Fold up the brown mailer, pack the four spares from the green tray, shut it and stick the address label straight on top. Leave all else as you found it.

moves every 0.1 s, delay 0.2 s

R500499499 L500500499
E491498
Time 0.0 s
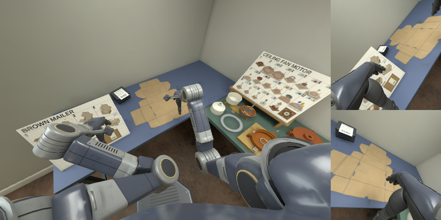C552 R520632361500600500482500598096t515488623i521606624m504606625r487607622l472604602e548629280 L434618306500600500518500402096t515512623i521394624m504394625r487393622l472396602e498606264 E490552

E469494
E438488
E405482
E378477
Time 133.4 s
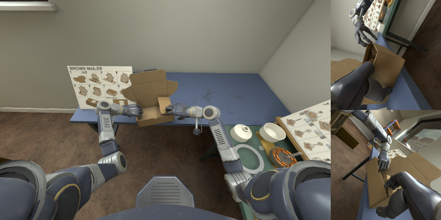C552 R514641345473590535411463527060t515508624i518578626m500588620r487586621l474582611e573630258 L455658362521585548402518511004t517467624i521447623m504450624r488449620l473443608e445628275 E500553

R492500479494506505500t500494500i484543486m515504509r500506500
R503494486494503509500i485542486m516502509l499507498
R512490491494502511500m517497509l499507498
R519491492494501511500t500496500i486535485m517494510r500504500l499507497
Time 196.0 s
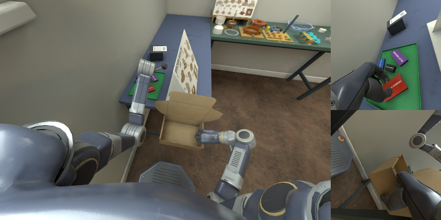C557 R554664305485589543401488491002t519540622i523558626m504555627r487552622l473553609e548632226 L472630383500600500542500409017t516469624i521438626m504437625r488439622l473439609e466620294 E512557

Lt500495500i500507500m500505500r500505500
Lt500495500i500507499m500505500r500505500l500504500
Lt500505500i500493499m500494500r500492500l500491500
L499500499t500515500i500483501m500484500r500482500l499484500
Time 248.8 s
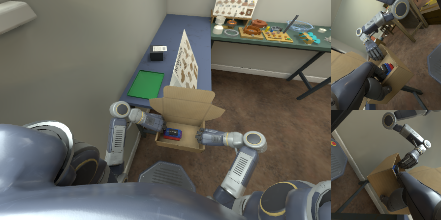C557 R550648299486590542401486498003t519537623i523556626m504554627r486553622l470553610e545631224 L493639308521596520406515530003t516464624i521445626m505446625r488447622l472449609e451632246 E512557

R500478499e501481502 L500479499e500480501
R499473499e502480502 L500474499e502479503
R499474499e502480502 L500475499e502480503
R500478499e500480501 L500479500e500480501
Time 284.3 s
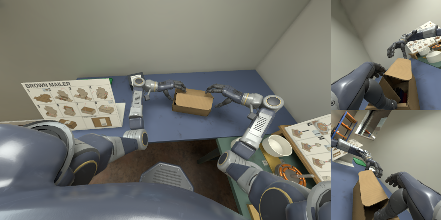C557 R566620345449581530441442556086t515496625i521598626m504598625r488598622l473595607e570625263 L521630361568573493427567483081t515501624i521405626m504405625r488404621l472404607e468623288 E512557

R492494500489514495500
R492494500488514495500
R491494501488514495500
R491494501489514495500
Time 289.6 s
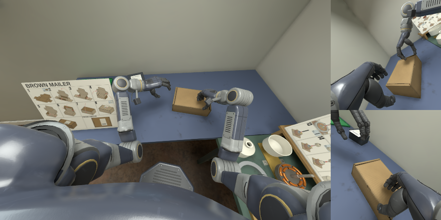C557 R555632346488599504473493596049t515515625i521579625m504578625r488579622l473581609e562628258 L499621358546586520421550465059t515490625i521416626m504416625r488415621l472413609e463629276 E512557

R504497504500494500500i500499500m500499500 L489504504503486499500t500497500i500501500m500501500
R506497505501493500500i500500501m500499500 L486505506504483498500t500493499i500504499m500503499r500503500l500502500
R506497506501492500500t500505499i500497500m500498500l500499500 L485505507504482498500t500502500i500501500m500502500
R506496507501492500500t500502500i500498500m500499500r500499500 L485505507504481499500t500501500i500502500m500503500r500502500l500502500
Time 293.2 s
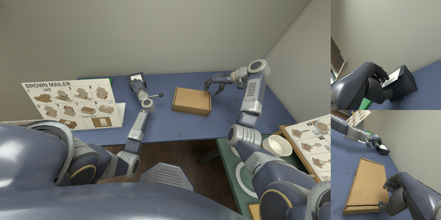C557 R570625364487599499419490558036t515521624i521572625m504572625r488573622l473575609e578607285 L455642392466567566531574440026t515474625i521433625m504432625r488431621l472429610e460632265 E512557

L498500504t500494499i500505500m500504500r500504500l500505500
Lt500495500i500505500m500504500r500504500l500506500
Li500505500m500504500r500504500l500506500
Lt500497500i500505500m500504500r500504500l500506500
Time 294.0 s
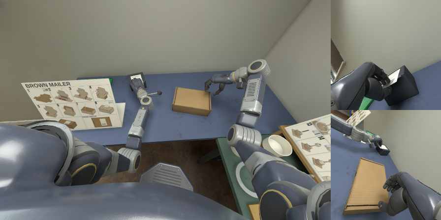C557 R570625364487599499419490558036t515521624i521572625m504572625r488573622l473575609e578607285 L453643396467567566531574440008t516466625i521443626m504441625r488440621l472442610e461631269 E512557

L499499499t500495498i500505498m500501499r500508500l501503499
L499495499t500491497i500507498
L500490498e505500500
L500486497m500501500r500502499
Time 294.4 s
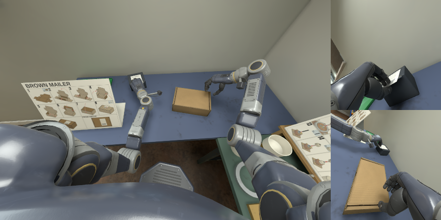C557 R570626364487599499419490558036t515521624i521572625m504572625r488573622l473575609e578607285 L453642396466567566530574440005t515464625i521445625m504443626r488447622l473448609e461631269 E512557

L501484496t500494498i499505498r500503498
L501481494t500494498i499506498m500502499r500503499
L502478493t501494498i499507498r500501500l500501500
L503476491t501494498m500502499
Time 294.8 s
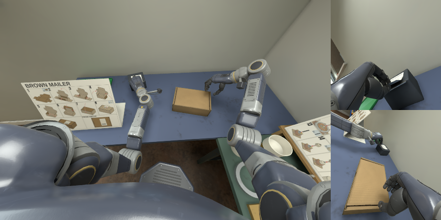C557 R570625364487599499419490558036t515521624i521572625m504572625r488573622l473575609e578607285 L453636395466567566531574440000t515459623i521448625m504444625r488450621l473448609e462631268 E512557

L503474490
L503471488499500499500r500501500
L504469487497500498500t501493498
L504472488496500498500m500502499
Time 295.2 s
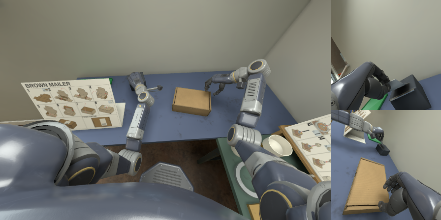C557 R570625364487599499419490558036t515521624i521572625m504572625r488573622l473575609e578607285 L454627392466567566531574440000t515459623i521449625m504445625r488450621l473449609e462631267 E512557

L502477491496500498500
L501487495
L500495497
L500499499
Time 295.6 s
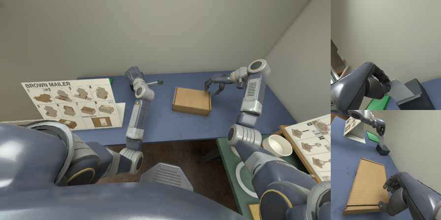C557 R570625364487599499419490558036t515521624i521572625m504572625r488573622l473575609e578607285 L456615387469572562533570436000t515459623i521448625m504445625r488451621l473449609e463631268 E512557

Li499507497
L501499499500501500500
R502500498 L507497496499504500500
R505500498 L516495493498507500500
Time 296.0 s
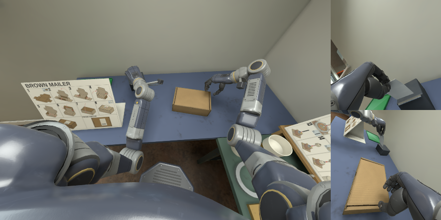C557 R570625364487599499419490558036t515521624i521572625m504572625r488573622l473575609e578607285 L456614386469572562533569436000t515459623i521449625m504445625r488451621l473449609e464631268 E512557

R509499497 L528493490497512499500
R512499497500499500500 L536492488496516499500
R512499497 L539491487496517499500
R510499497 L540491487496518499500
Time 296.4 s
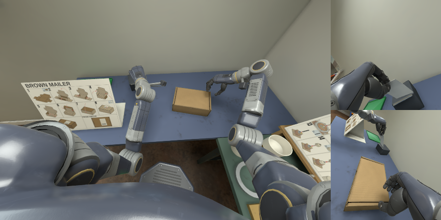C557 R573625363487599499419490558036t515521624i521572625m504572625r488573622l473575609e579607285 L466613384478575563524567429000t515459623i520449625m504445624r488451621l473449609e463631267 E512557

R507499498 L540491487495518499500
R503499498 L540491487495517499500
L542491487497513499500
L545493487498509499500
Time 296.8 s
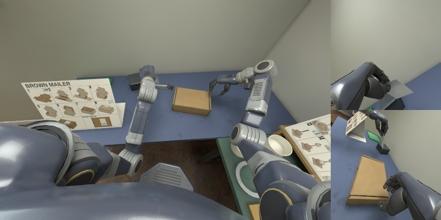C557 R577625362487599499419490557036t515521624i521572625m504572625r488573622l473575609e581606285 L484609378496579561505561421000t515459623i520449625m504445624r488451621l473449609e463631267 E512557

L547494487
L548496486
L545499485505501500500
L541503485510502500500t502494498m500503499
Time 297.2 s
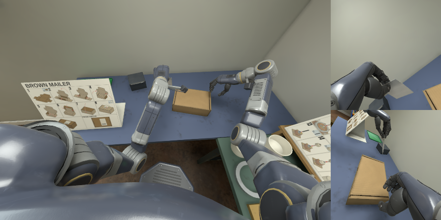C557 R577625362487599499419490557036t515521624i521572625m504572625r488573622l473575609e581606285 L504606373503581559496559419000t515459623i520449625m504445625r488451621l473449609e467630269 E512557

L537506485514502500500
L535508484517502500500
L535510484518503499500
L535510484518503499500
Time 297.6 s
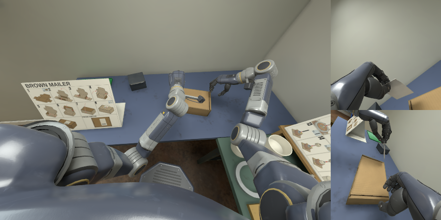C557 R577625362487599499419490557036t515521624i521572625m504572625r488573622l473575609e581606285 L522608367504570571494571430000t515459623i520449625m504446624r488451621l473449609e468630267 E512557

L534510485518503500500
L533511485517503500500
L529514488514502499500
L525517491511501498500
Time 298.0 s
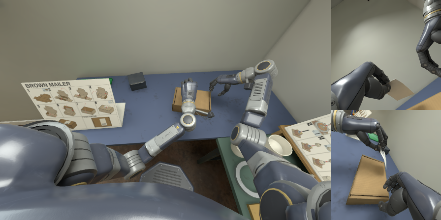C557 R577625362487599499419490557036t515521624i521572625m504572625r488573622l473575609e581606285 L538612361507549587492587452000t515459623i520449625m504446624r488451621l473449609e466631264 E512557

L518516494508501498500
L512513496505500499500
L506507498
hold
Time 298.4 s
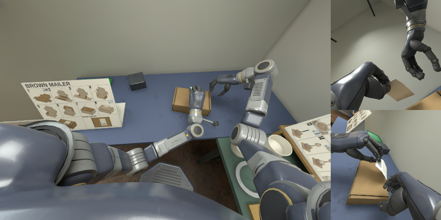C557 R577625362487599499419490557036t515521624i521572625m504572625r488573622l473575609e581606285 L548618358510535593493594466000t515459623i520449625m504446624r488451621l473449609e469630267 E512557

hold
hold
hold
hold
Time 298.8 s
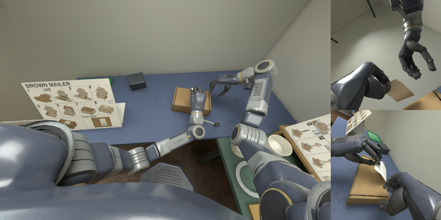C557 R577625362487599499419490557036t515521624i521572625m504572625r488573622l473575609e581606285 L549619358509534594493594467000t515459623i520449625m504446624r488451621l473449609e470629268 E512557

L498499500
hold
L498499499
Lt501494498i500508497
hold
Rl500499500 L499500499
R496500501500498499500t500501500i500499500 L499505499
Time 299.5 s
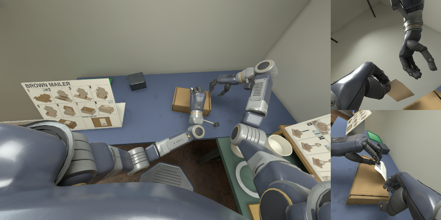C557 R577625362487599499419490557036t515521624i521572625m504572625r488573622l473575609e581606285 L549619358509534594493594466000t515459623i520449625m504446624r488451621l473449609e470629268 E512557

R492501502500496498500t500499500i500499500r499499500l500499500 L499511498
R488502503500494497500t500504500i500498500m500498500 L499517498
R485503505500492497500t500502500r500498500l500499500 L499520497500501500500
R484503505500491497500t500504500i500498500 L499520495
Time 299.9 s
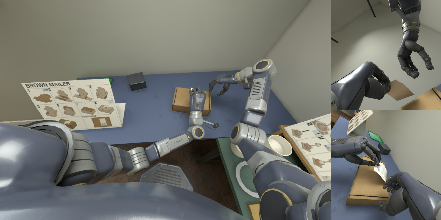C557 R576626363488599498417491555035t515522624i521572625m504572625r488573622l473574609e580605286 L549622357509534594493594467000t515460623i521450625m504446624r488451621l473449609e470629268 E512557

R483503505500491497500t500500501i500499500m500499500l500499500 L498519493
R484503505500491496500t500499500l500499500 L498516492
R484502505500491496500t500501500r500499500l500498500 L497514492
R483503505499491497500t500501500m500499500l500499500 L497513493
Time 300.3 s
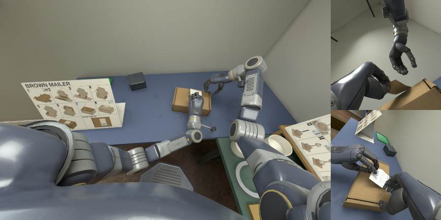C557 R570628365493600497410495544030t515524624i521570625m504570625r488571622l473573609e579602289 L549631356510534594493594467000t515460623i521450625m504446624r488451621l473449609e469629267 E512557

R481503505499492497500 L498512494e502500496
R477503504500494498500 L499507496
R472503503 L499504498
R473507502500499500500
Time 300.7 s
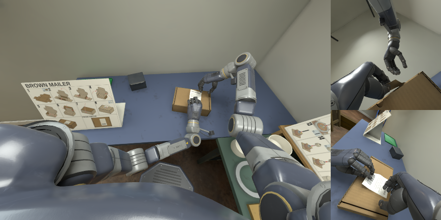C557 R563629368499600495405500532030t515525625i521570625m504569625r488570622l473572609e576598293 L548637353510534594493594467000t515460623i521450625m504446624r488451621l473449609e469630266 E512557

R479512501
R488514499
R495514499
R498514498 Lr500502499l500501500
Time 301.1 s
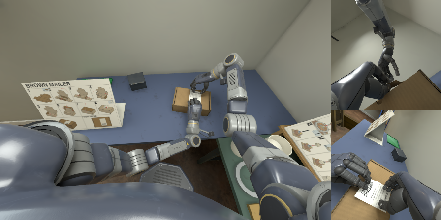C557 R552633369499600495404501529029t515525625i521570625m504569625r488570622l473572609e571599294 L548637353510534594493594467000t515460623i521449625m504446624r487451621l473449609e470630266 E512557

R499514498
R499511498
R500512498 L499501499
hold
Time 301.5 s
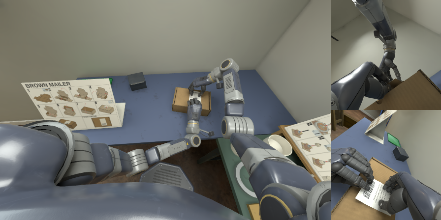C557 R551638369499600495404500529029t515525625i521569625m504569625r488570622l473572609e570601293 L548637353510534593493594467000t515460624i521449625m504447624r487451621l473450609e470630266 E512557

Rt499500500m500501501
R500511498m500502501
Li499507497r501504498
Rt499500500 Lt500494498i499505498
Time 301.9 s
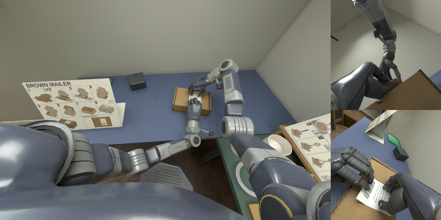C557 R551639370499600496404500529029t516524625i521569625m504568624r488570622l473572609e571601294 L548638353510534593493594466000t516461624i521450625m504447624r487450622l473450609e470630267 E512557

L499500499t500498499i500502499r500501499
Rm500503502 L499499500t500501500i500499500m500499500r500499500l500499500
L499498500t500502500i500498500m500498500r500498500l500498500
Rt498500500 L499498500t500503500i500497500m500496500r500497500l500496500
Ri500501501 L500497501t500504500i500495500m500495500r500496500l500495500
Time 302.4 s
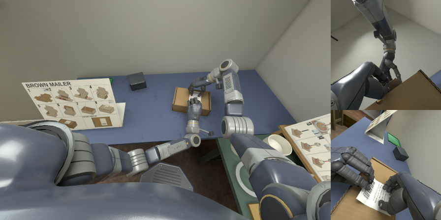C557 R551639370499600496404500529029t516524624i521569625m504568624r488570622l473572609e571601294 L548637353510534593493594466000t516461624i521449625m504447624r486449622l473450609e470630267 E512557

Rm499504503 L500497501t499512500i500487500m500489501r500486500l499488500
L500497501t499513500r501488500
Rt498501500m499505503 L500497501t499513500i500491500l500492500
L500498501t499511500r501496500l501493500
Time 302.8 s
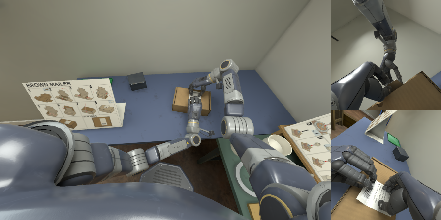C557 R551639370499600496404500529029t516524624i521568626m504568625r488570622l473572609e571601294 L548636354510534594493594467013t516467624i521440625m504438624r487439622l472441609e470630267 E512557

Ri501502500m500506503 L499499501499500501500t499510500i500498500m500498500r500497500l501494500
Ri501503500 L499500500496500501500t499509500
L499500499492500502500
Rm499507503 L499500498490500503500
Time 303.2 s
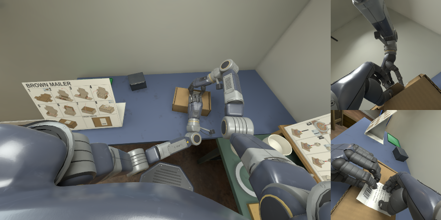C557 R551639370498600496404500529029t515524624i521568626m504568625r488570622l473572609e571601294 L549634355510534593492594466026t515475624i521434625m504434625r488433622l473432609e470630267 E512557

Rt497501500 L499499496489500503500t498504501
L498499492489500503500
Rt497502500i499500500m499508503 L498499487490500502500t497502501
L499498483491501502500t496502500
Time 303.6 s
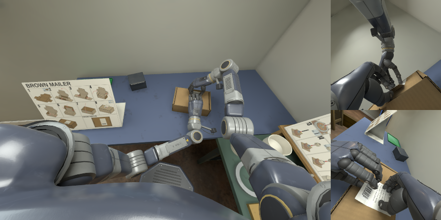C557 R551639370499600496404500529030t516524624i522571626m504568625r488570622l473572609e570601293 L548635354508549587490587452030t516479624i521433625m504433625r487432622l473431609e469630265 E512557

Rm499508504 L499496477492501502500t495503500
Ri500499500m499508504 L497492468494501502500t496503499
Rt496501500 L493491468496500501500t500502500i500495501m500495501r500496500l500495500
Rm500508504 L489486468t502503500i500492501m500493501r500493500l500492500
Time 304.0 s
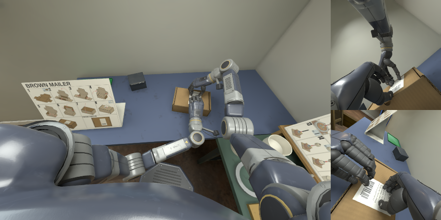C557 R551639370499600497404500529030t515525624i521571626m503569625r488570622l473572609e571602294 L547634347507559581487581442030t513478625i521433625m504433625r487432622l473431609e467631263 E512557

L486482469t502502500i500493500
L486482475
Rm500509504 L488486482
L493492490
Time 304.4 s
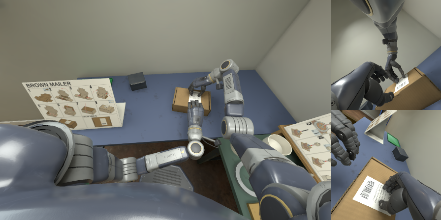C557 R551639370499600497404500529029t515525625i521570625m504569625r488570622l473572609e571601294 L543629334507561579487579440039t515481625i521427626m504427626r487426622l473424609e460632260 E512557

Rt498500500m501509504 L498497497
hold
Rt499500500
Rt499499499m500510504
Rt500499499
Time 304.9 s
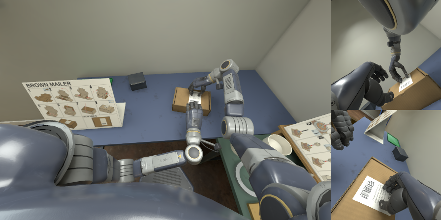C557 R551639370499600497404500529029t514525625i521570625m504569625r488570622l473572609e571601294 L540625329507561579487579440039t515480624i521425625m504426626r487425622l473423609e457632258 E512557

hold
L501500501
Rm499511504
Rt501500501
hold
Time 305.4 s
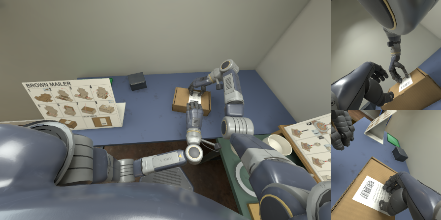C557 R551639370498600497404499529029t514524624i521569625m505568625r488570622l473572609e571602294 L541625330506561579487579440039t515480624i521425625m504426626r487425622l473423609e458632258 E512557

Rm499512505
R500509498 L495500501500501500500t500507500i500493500m500493499r500493500l500496500
R499505498t502499501 L485500502500502500500t500516500i500485500m500484499r500486500l500486500
R499500499m499512504 L473500504500504500500t500523500i500478500m500477500r500482500l500481497
R499495499t501500500 L462499505500506500500t500523499i500479500m500475500r500479500l500480493
R499494503 L454498506500506500500t500518498i500486499r500485499l500487494
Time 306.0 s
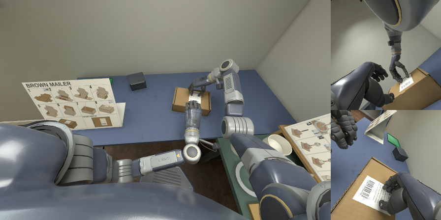C557 R551638370498600497404499529030t515524625i521569625m504569626r488570622l473572609e570601294 L538625330507561579486579440053t515487625i521419625m504419625r487418622l473417609e454633257 E512557

R500495509 L453498505500506500500i500493499r500490499
R501498512m501493498 L454499505500506500500t500504499i500497499m500497500r500494499
R502503509m501490497 L454499505501506499500l499498499e456482476
R502507505m501491497 L454499506501506499500e459479477
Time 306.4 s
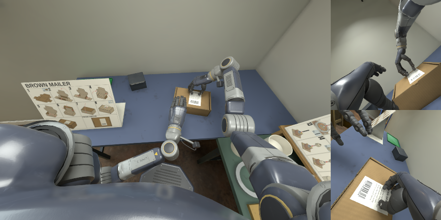C557 R551637371499600495404501529035t515524625i521569625m503580629r488570622l473572609e571598295 L520624332514561578480579442096t515512623i521398626m504395625r487397622l473398603e436630247 E512557

R501510501m500495498 L455498506500507500500e463477477
R501509499 L457499506500506500500
R501505498 L462499505500505500500
R502501498 L473500504500504500500
